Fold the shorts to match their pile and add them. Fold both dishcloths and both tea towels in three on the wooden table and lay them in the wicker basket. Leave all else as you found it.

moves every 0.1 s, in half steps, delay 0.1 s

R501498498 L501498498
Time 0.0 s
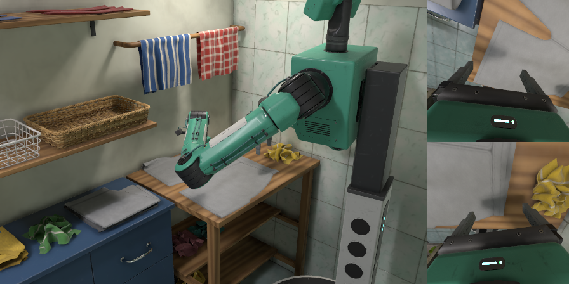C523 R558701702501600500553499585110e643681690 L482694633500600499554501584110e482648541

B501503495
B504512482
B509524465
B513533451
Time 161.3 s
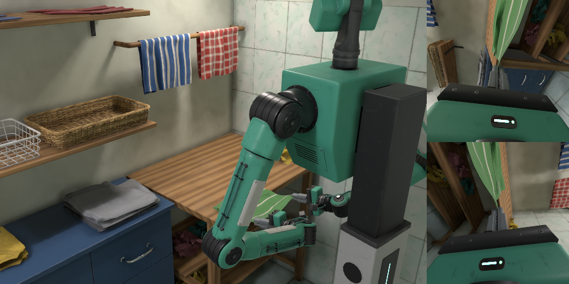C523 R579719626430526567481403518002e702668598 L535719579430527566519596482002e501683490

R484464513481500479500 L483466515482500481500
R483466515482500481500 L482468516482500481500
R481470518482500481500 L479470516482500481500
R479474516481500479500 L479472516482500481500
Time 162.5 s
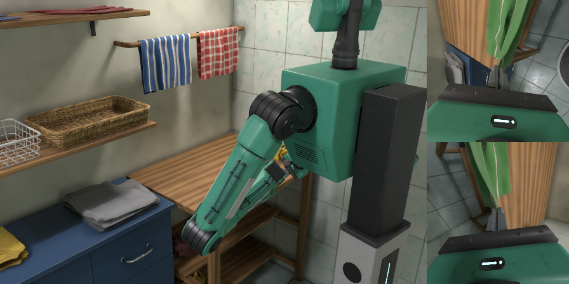C523 R566706639456579543443439554002e681673623 L520706593456579542557561445002e488678499

R476496520479500478500 L475496521479500478500
R476500520478500477500 L476500520478500477500
R476504520476500476500 L476504520478500477500
R478508518476500476500 L476506520479500475500
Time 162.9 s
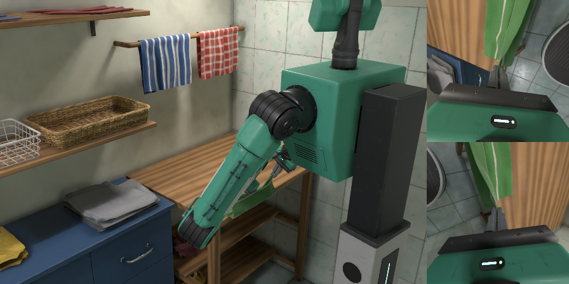C523 R560706644471592528434460563002e667675631 L515706598470591528566541437002e485677505

R478510518478500477500 L476510520477500474500
R479512516479500475500 L479512519477500474500
R482514516479500475500 L482514516478500477500
R483514515479500478500 L484516513479500478500
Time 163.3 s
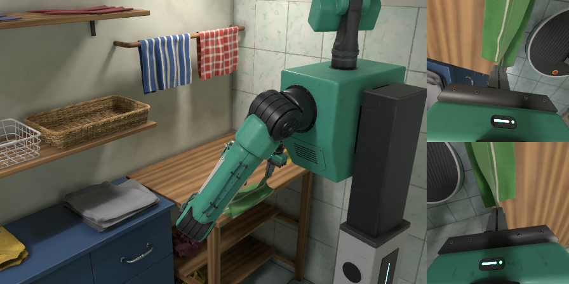C523 R555710648489599511429484568002e652676637 L510709602488599511572516432002e483676512

R486516511481500479500 L484516513481500479500
R487520510482500481500 L486520511482500481500
R487522510482500481500 L488522511482500481500
R490524510481500479500 L488524511482500481500
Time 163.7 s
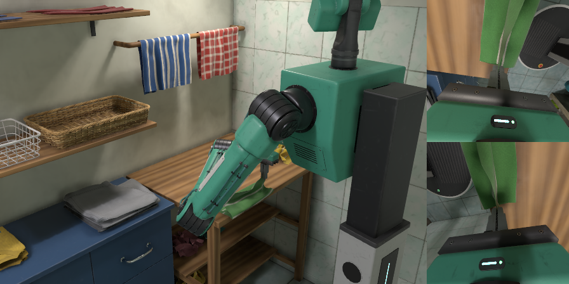C523 R552714651504600496428505569002e640675639 L507714605504600496572494431002e483675519

R492524507484500482500 L488526508484500482500
R495514503490500490500 L495516503492500488500
hold
hold
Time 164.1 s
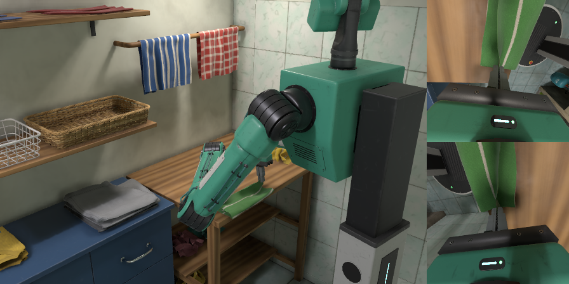C523 R551718652513598488429518568002e634674640 L505718607513598488571483432002e484675522

R503498497
L500498500
hold
R497506500495500496500e488490511 L497506503495500496500
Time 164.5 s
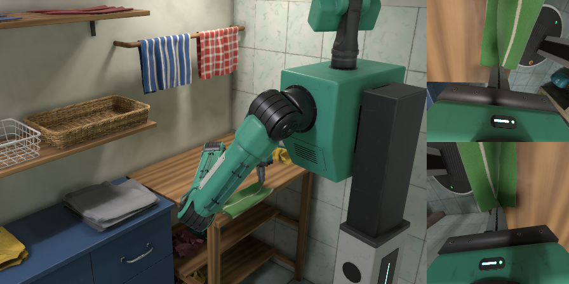C523 R551718652513598488429517568002e634674640 L505718607513599489571483432002e484675522

R493516505492498491500e476480524 L493516505489500491500
R491520508489498488500e469478526 L492518507487500487500e495492529
R492516507487500487510e467480522 L494514508487500487510e482482529
R496508505492500491508e475484515 L495506503492500491508e481482523
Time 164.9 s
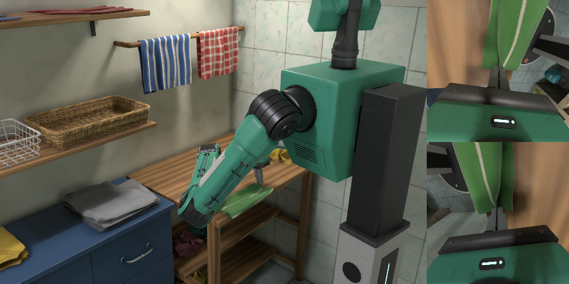C523 R549722653521596480430529566009e628670645 L503722608521596480569471434005e482673527

R499500502497500497508e489486514 L497500500497500497513
R501496498e496490512 L501496498
L502496501
R500496500500500500500
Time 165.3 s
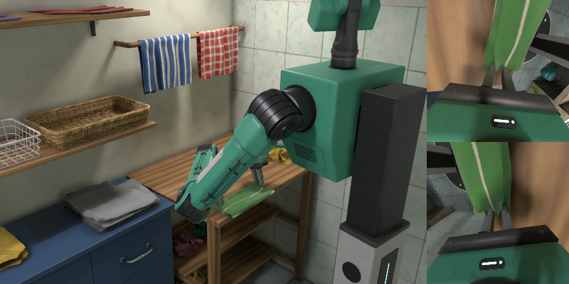C523 R549722654522595479431531565017e628668647 L503722609522595478569469435018e481672529

L500498500
hold
hold
R500498500500500500503 L500498500500500500503
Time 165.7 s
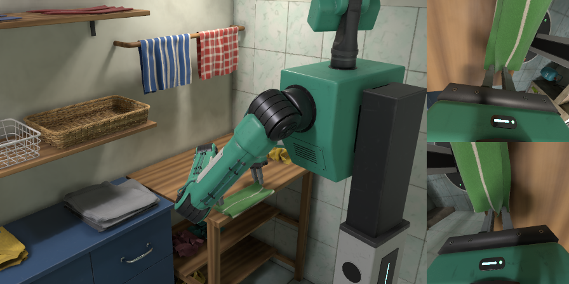C523 R549722654522595479431531565017e627668647 L503722609522595478569469435018e481672529

R493498505502500501500 L493498505502498501500
R488496511505500504504 L487496513503498503500
R486496514505502504500 L484494513505500504500
R487494513505502504500 L487494513505500504504
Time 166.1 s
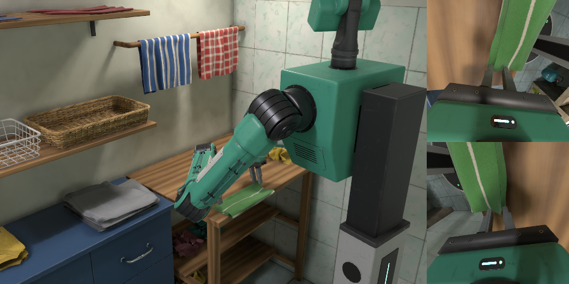C523 R546721656521596481430528566022e626667648 L500721611520596480570472435021e481671530

R488492511503500505500 L490494510505500504500
R491490508505500507504 L491490508506500505500
R492488507507500508500 L492488507508500506500
R493486505508500509500 L493486505508500509503
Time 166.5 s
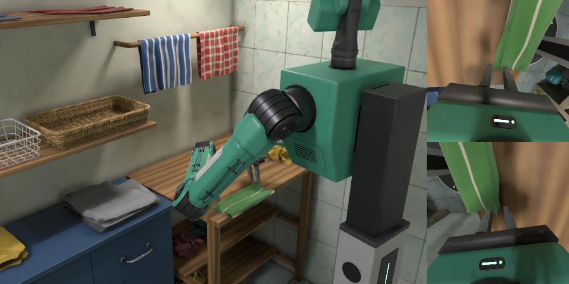C523 R544720658516597484429522567026e626667649 L498720614517597485571477433025e479670530

R495484506510500510500 L495484503510500510500
R493480505510500510503 L495480503510500510500
R496476502510500510500 L496478502510500510500
R499478502508500509500 L499478502508500509500
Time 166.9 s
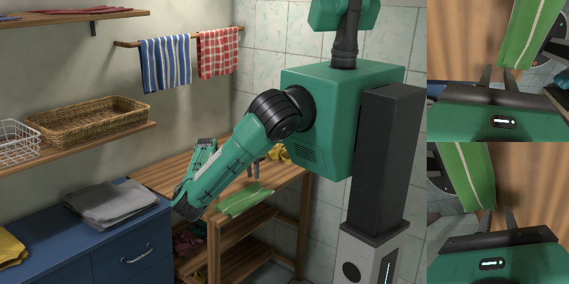C523 R542716660508599492428512568029e629666649 L496716615509599492572488432028e478669528

R500486500506500505500 L501486498
R500494500 L501494498502500501500
L500498500502500501500
hold
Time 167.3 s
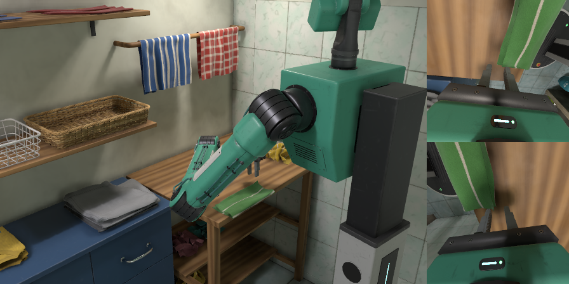C523 R542714660506600494428508569029e630666650 L496714615507600494573491432028e477669527

R503498497502500501503 L503498497502500501504
R508496491510500510500 L508496493510500510500
R513494484518500519500 L516494490518500519503
R515492481520500524500 L521492486521500525500
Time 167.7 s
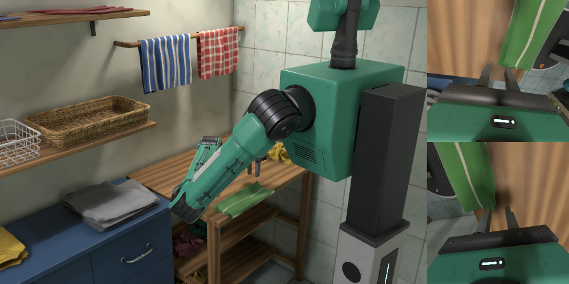C523 R543714659499600501428498569032e636667649 L498714614500600501573501432034e477670524

R515492481520500524503 L523492485521500525500
R515494481522500523500 L520496485521500525500
R515496481522500523500 L520498488522500523504
R515496481520500524500 L520498485522500523500
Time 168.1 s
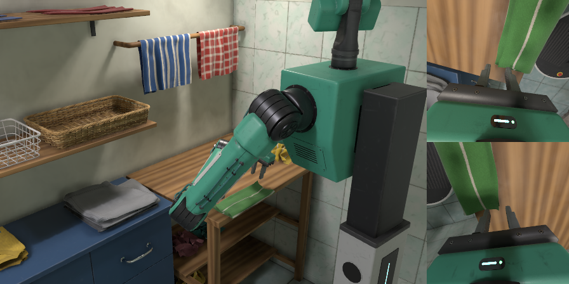C523 R546712655481597518430474566035e648670646 L502713611481597518570526434038e478672516

R517496483520500524504 L521496484521500525500
R518498481522500523500 L521498484520500524500
R518500481522500523500 L519500482521500522503
R518500481521500522500 L519500479521500522500
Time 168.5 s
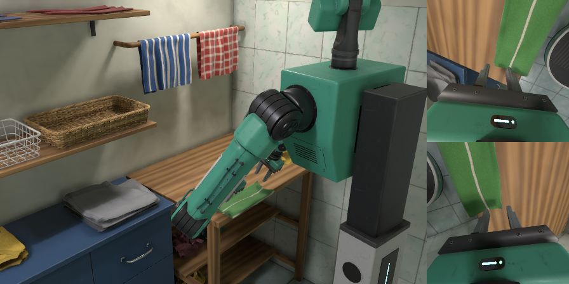C523 R550712651465588533436452560039e661671640 L507712608465588533564548440041e481674509

R521500481521502522500 L522500479521500522500
R523500478519502521500 L523500478520500524500
R526502477519500521503 L524502476518500522500
R523502478521500522500 L524504476519500521500
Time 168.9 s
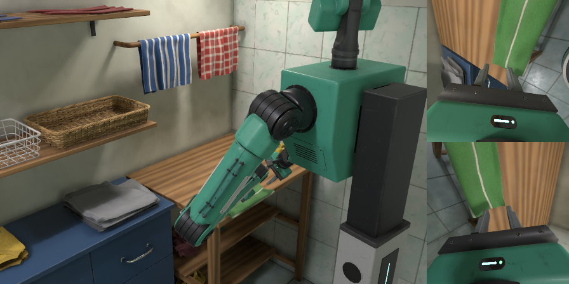C523 R555713646452575545446434552042e673672633 L512713603451575545554566448041e484676503

R524504476521500522500 L524504476521500522503
R524504476519500521500 L524506476521500522500
R525506479519500521500 L523506478519500521500
R521508481521500522500 L522506479519500521500
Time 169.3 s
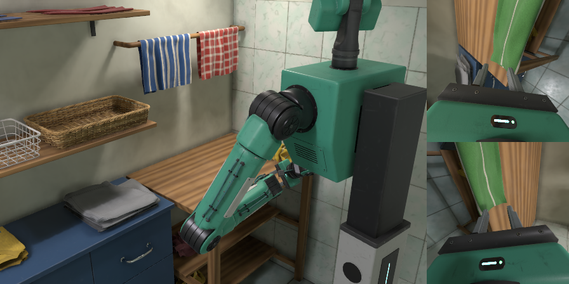C523 R560714641441559556458419541042e683672624 L517714598441558556542581460044e489678498

R519508482521500522503 L521508481519500521500
R515508484519500521500 L515508484519500521500
R513508487519502521500 L513510484518500522500e514508499
R512512489521502522500 L510514488520500524500e513508503
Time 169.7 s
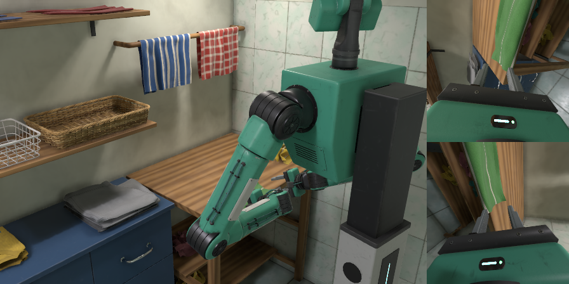C523 R563716638434540563472408528045e689673613 L521716594433539563528592473044e493680495

R510518490522500523500 L509518492521500522500e516508505
R509522492522500523500 L509524492521500522500
R508528493521500522500 L506530492521500522500
R505532494521500522500 L505532494521500522500
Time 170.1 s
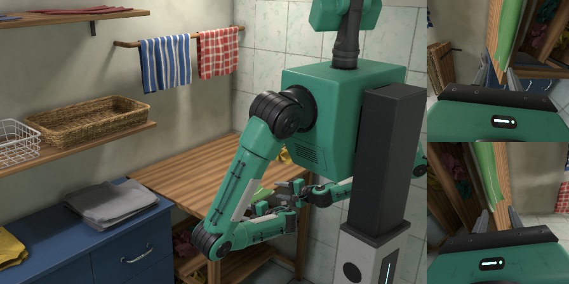C523 R565721636429517568488402512045e689675606 L522722593428516568512599489044e497682497

R502530494519500521500 L504532495519500521500
R500518497513500513500 L503520497511500512500
hold
R501498498
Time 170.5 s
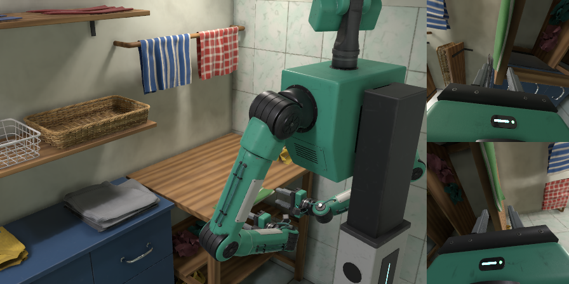C523 R566726636427504569498400503045e685678606 L523726592428503569502600498044e501684499

hold
R499498502 L497498500
R485496516 L484498513
R470496527 L471496526
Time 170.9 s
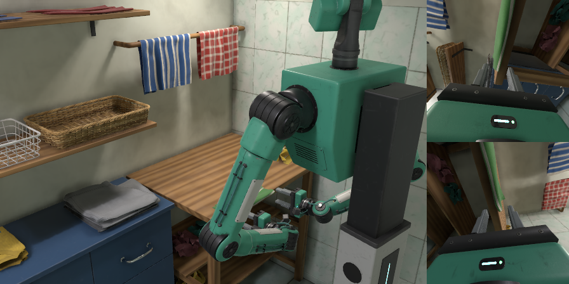C523 R564726637427504569497400503045e684678606 L522726593427503569502600498044e500684499

R470494527 L471496526
R478494518501500498497 L479494516
R490488510 L489486507498500499500
R497482500498500499500 L497480500498500499497
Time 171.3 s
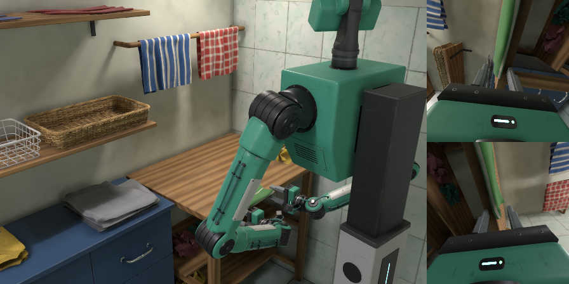C523 R559724642428504569497400502042e681679608 L517724598427504569503600497044e498683501

R501476498 L500478500498500499500e486494501
R501474498498500499497 L500474500497500497500
R500476500497500497500 L500476500
R498482499 L500482500498500499497
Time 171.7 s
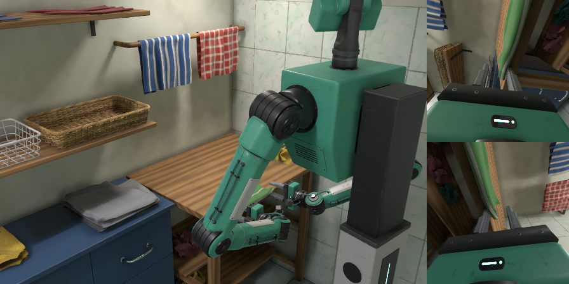C523 R559720642428507569495400505039e683678608 L517720598428507569504600495041e495682500

R497490500498500499500 L497490500498500499500
R496496505500500497497 L493496505500500497500
R490498510500500497500 L488500511500500497500
R486498511497500497500 L483500515498500499497
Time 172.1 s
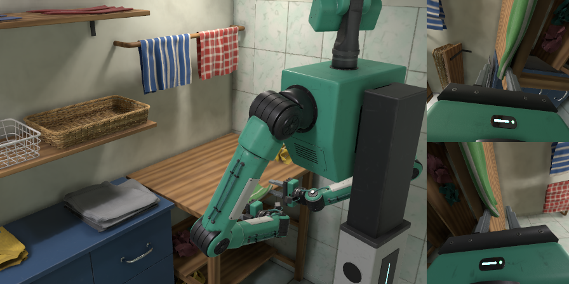C523 R558719643428508569494400505036e683678608 L515719600428509569506600494038e494681500

R483498515 L479498516497500497500
R483498515498500499500 L479498516
R488498508 L488498511
L497500503
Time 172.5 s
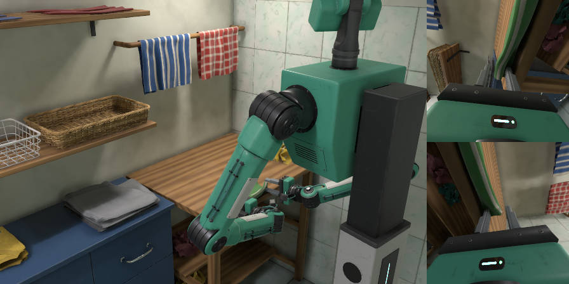C523 R554718646428510569493401507036e680679609 L511719603428510568507599493035e492681502

hold
hold
hold
R501500498
R503500497 L504498495
